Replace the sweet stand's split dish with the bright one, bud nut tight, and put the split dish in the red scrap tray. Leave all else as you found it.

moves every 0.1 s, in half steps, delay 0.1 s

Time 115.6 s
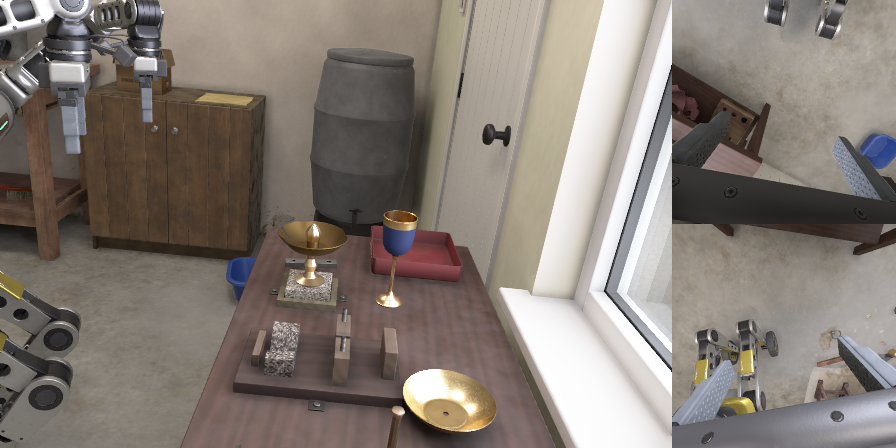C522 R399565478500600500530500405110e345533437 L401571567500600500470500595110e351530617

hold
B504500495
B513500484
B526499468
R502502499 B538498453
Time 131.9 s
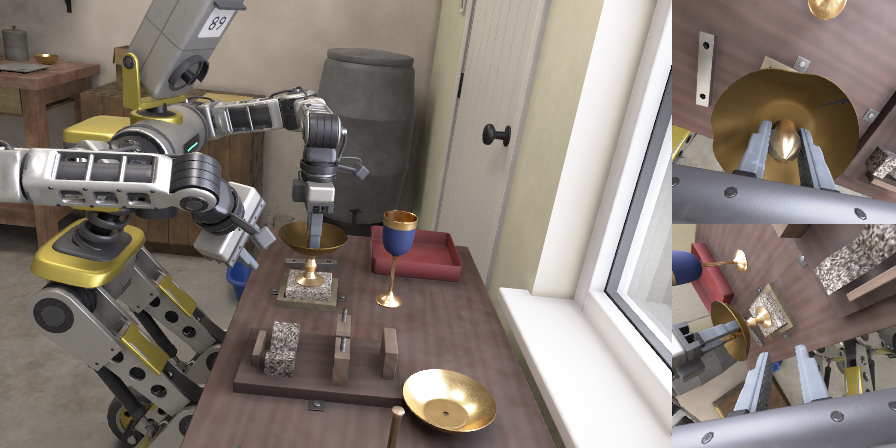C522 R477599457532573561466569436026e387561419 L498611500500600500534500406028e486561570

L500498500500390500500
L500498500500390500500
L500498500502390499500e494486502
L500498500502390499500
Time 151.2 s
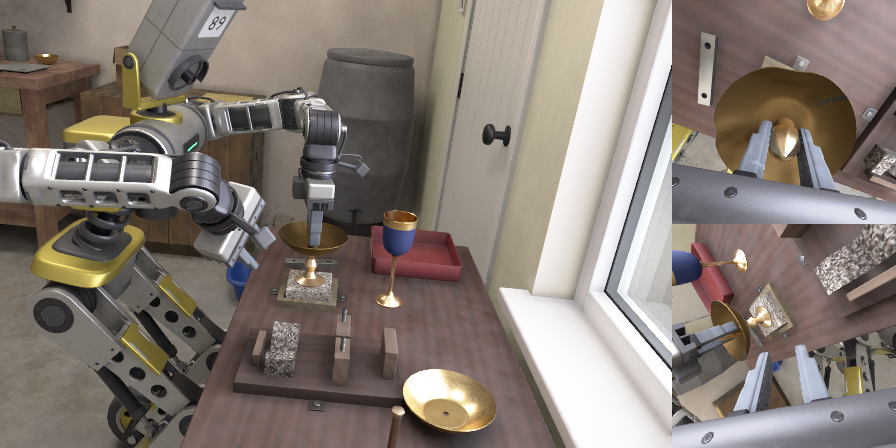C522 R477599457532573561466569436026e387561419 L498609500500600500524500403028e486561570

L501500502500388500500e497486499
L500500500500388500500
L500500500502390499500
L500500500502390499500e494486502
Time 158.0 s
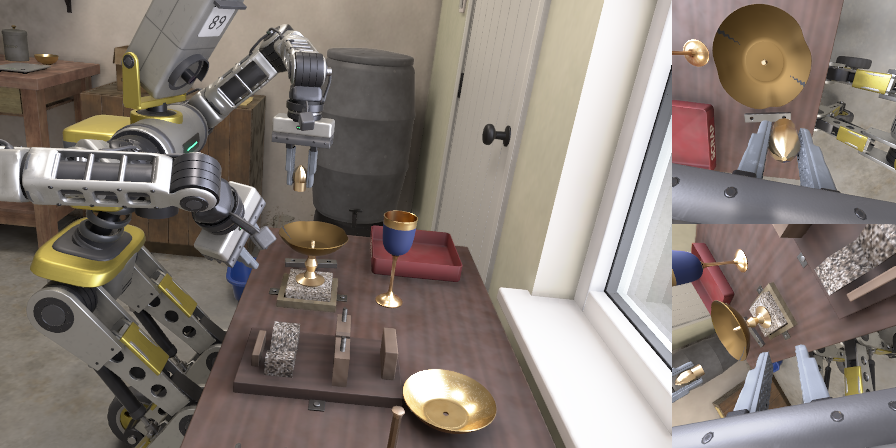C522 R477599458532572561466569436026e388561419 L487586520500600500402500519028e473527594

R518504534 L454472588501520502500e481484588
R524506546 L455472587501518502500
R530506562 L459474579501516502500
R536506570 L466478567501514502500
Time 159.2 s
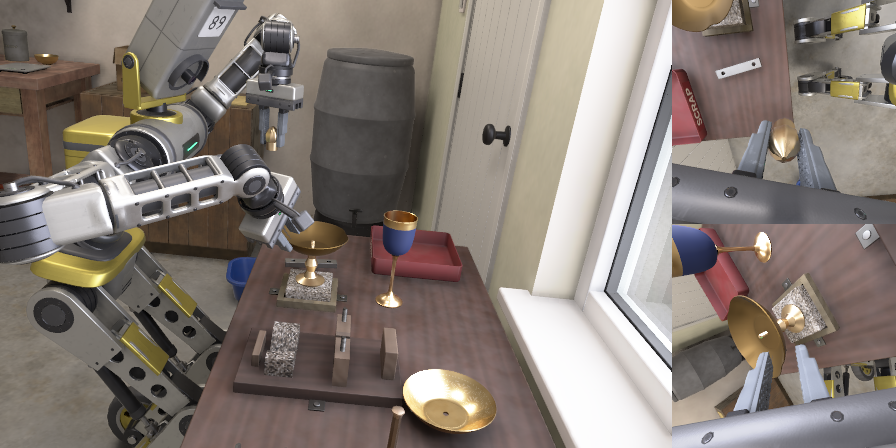C522 R489602481532573561466569436026e410573412 L473577548500600501407499538028e466525619

R500502500
R505510507
R509518516
R513524523
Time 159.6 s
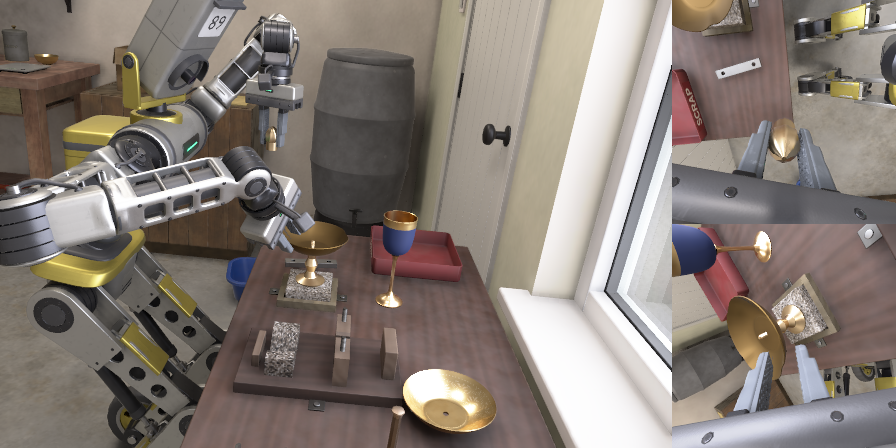C522 R489603482532573561466569436026e410574412 L473577548500600501407500538028e466525619

R513528525499502498500
R510526522
R509520516500500500500
R506510508
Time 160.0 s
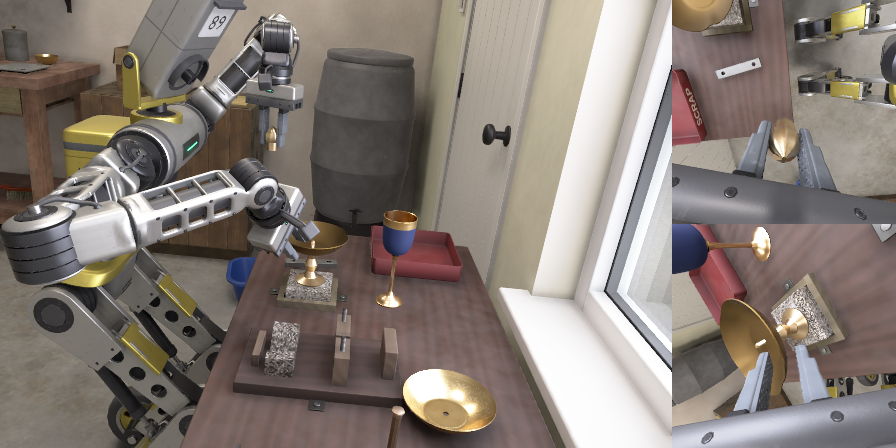C522 R492609488532573561466569436026e417581412 L473577548500600501407500538028e466525619

R502504503
hold
R500500500500500500474
hold
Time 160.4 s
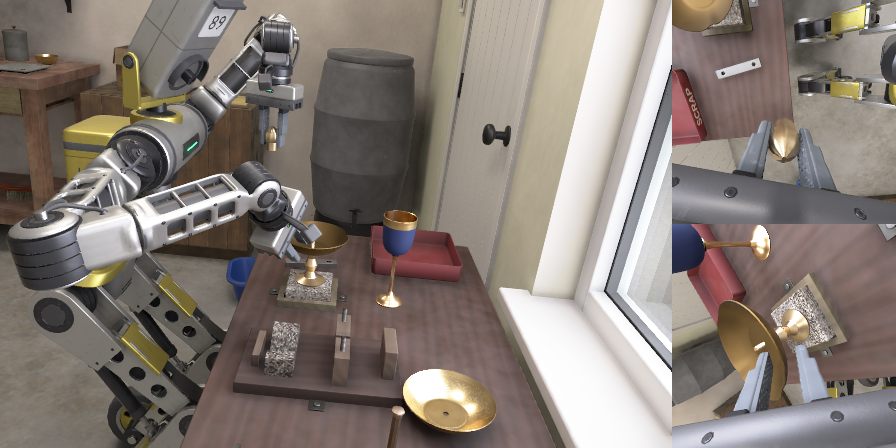C522 R492609488532573561466569436026e418581412 L473577548500600501407499538028e466525619

hold
hold
hold
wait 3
R499502498
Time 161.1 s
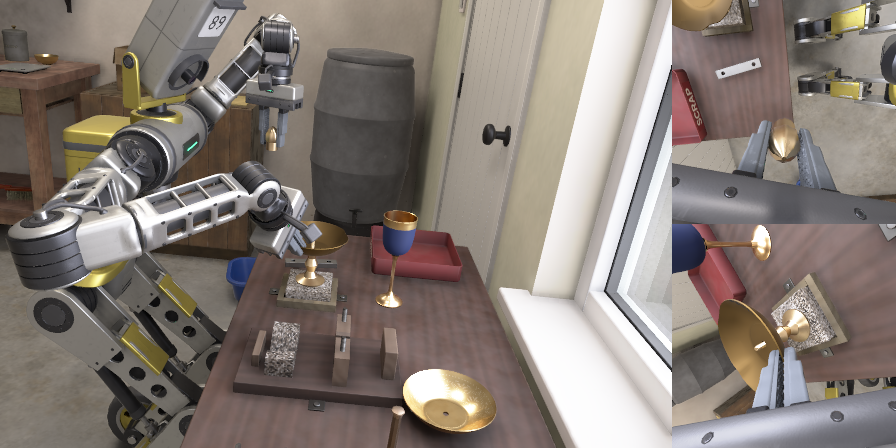C522 R493609488532572561466569436003e418581412 L473577548500600501407499538028e466525619

hold
hold
R500492500
R500480500
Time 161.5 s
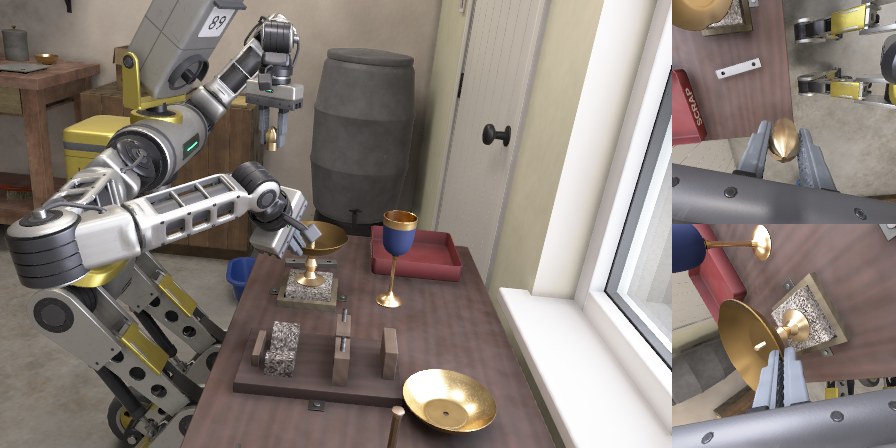C522 R492609488532572561466569436003e417581412 L473577548500600501407499538028e466525619

R503470501
R502466503
R503464508502502499500
R506466520502504499500
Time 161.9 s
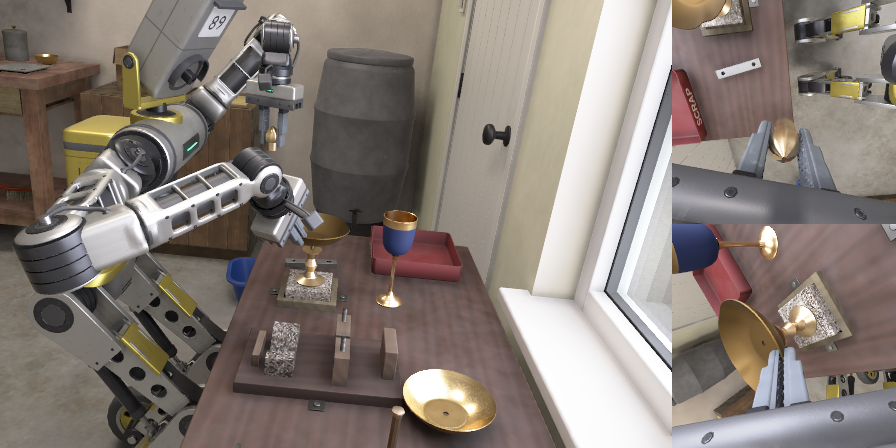C522 R493603488532573560466568435003e420582412 L473577548500600501407499538028e466525619

R517478549502510499500
R526490577502514499500
R532494592502518499500
R535494597502520499500
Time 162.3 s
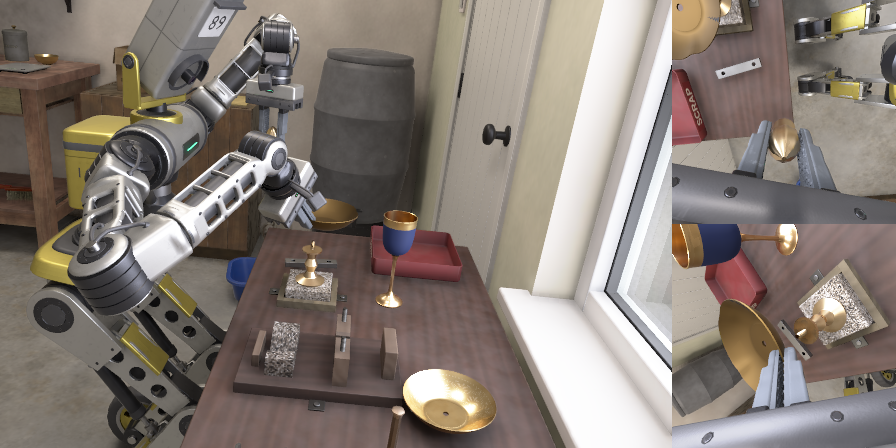C522 R497600500537573557461568438003e434590416 L473577548500600501407499538028e466525619

R540494597502522499500
R545496593502522499500
R553498587502522499500
R564502580503522501500
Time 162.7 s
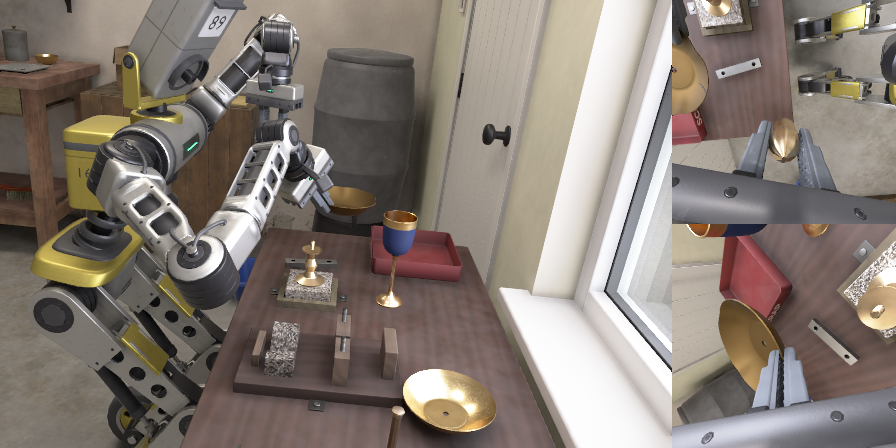C522 R506599521546573550451568446003e461595431 L473577548500600501407499538028e466525619

R576514569503520501500
R583528557502520499500
R584542544502520499500
R584550534500520500500
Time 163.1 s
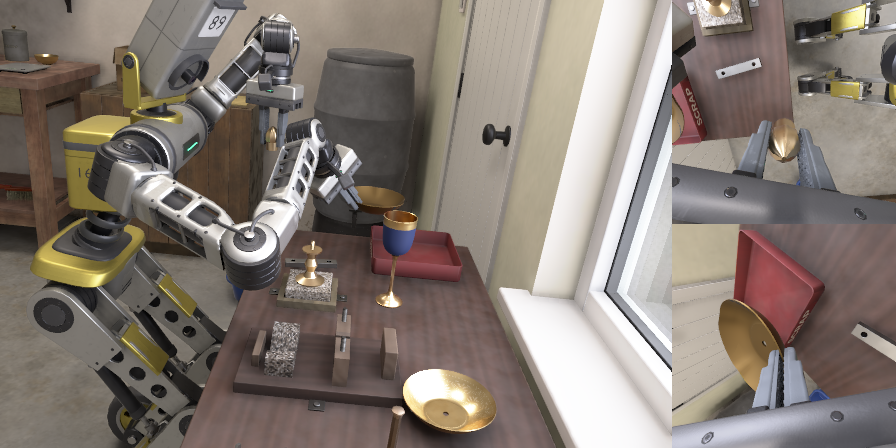C522 R523603535554573543443569454003e475595448 L473577548500600501407499538028e466525619

R585558529500518500500
R584558527502516499500
R576554523502516499500
R566548518502514499500
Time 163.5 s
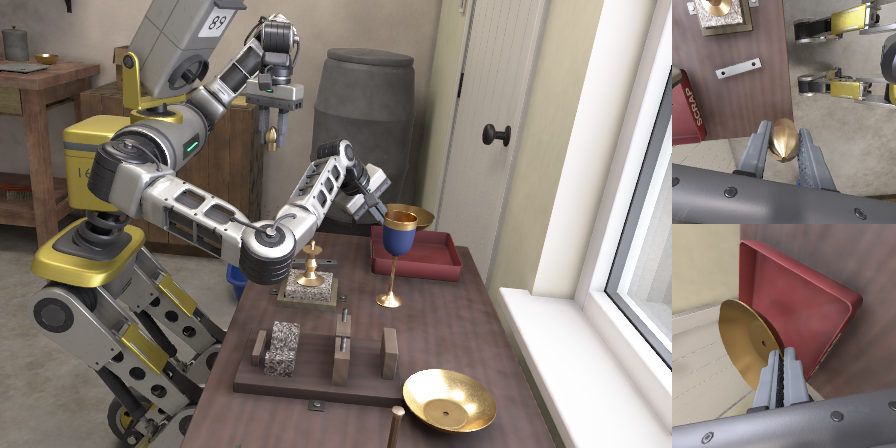C522 R542616543559573534437568463003e481599463 L473577548500600501407499538028e466525619

R547536512502510499500
R531524506500506500500
hold
R504502499
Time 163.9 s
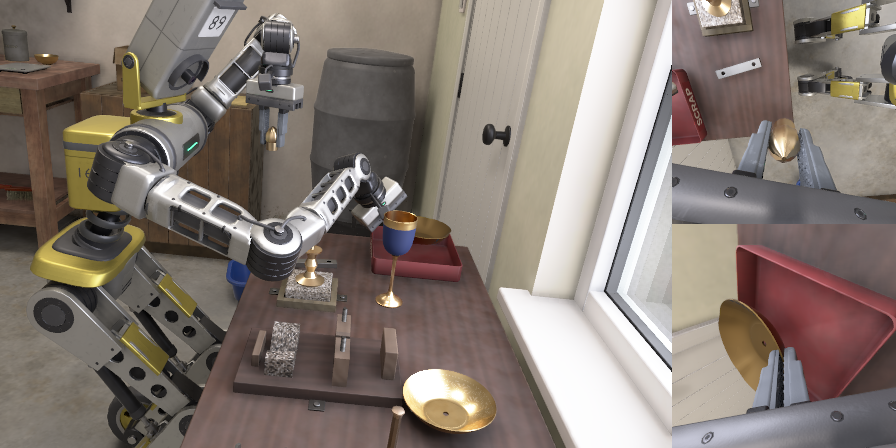C522 R549621545561573531435568466003e482601468 L473577548500600501407499538028e466525619

R501500497502500499500
hold
hold
Re504480492
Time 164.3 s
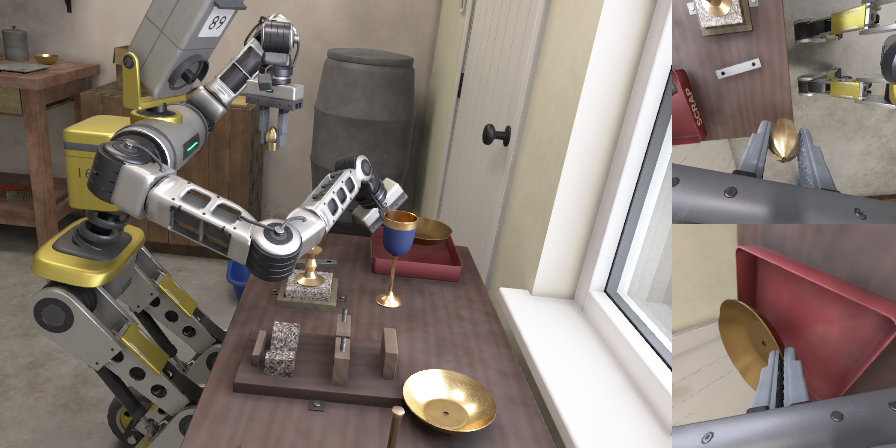C522 R550621545561573531435569466003e482601467 L473577548500600501407499538028e466525619

Re508454483
Re509440482
R500498500e507440485
Re506440491
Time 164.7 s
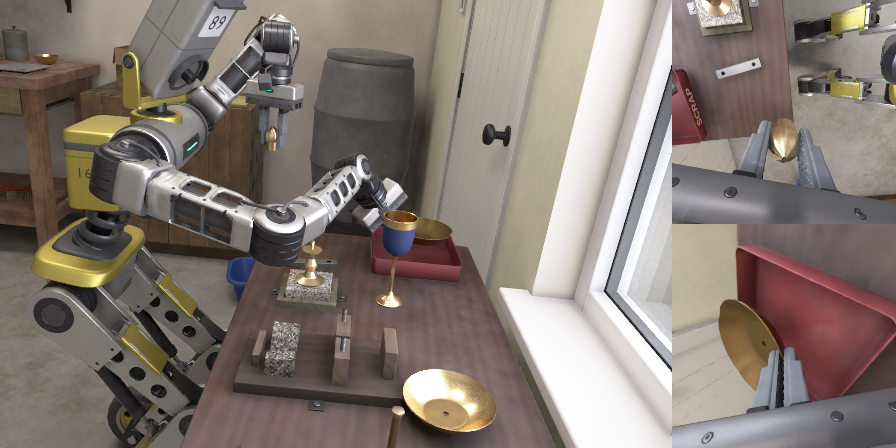C522 R550621545561573531435569466003e483593465 L473577548500600501407499538028e466525619

Re503438491
Re502440496 Le497500502
Re500446500
hold
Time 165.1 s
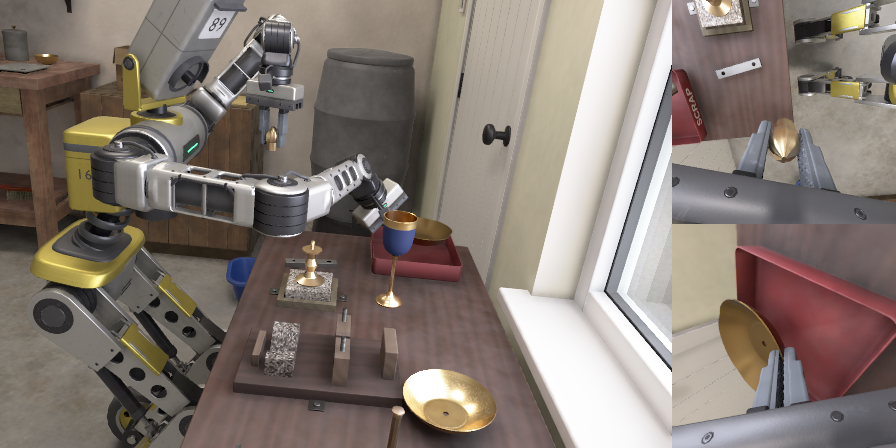C522 R550621545561573531435568467003e484580463 L473576548500600501407500538028e466526619

hold
hold
hold
R500510500
R500522500
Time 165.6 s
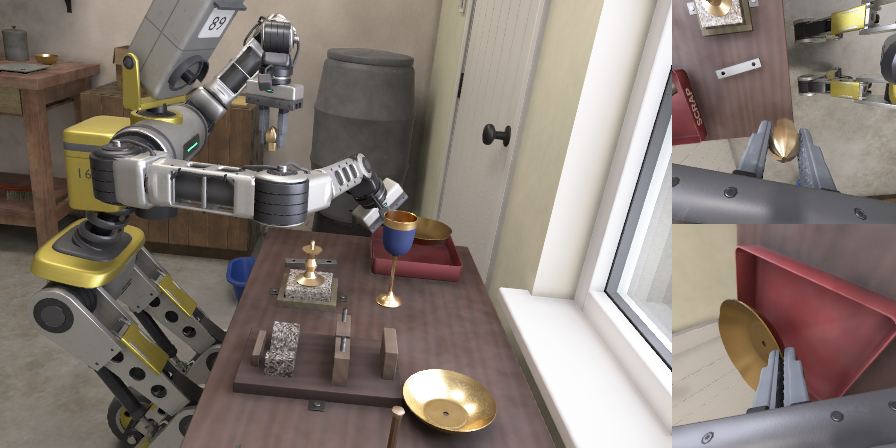C522 R550621545561573531435568466003e484576463 L473577548500600501407499538028e466525619

R500538500502500499500
R501546502
R500540500501500497500
R498528501
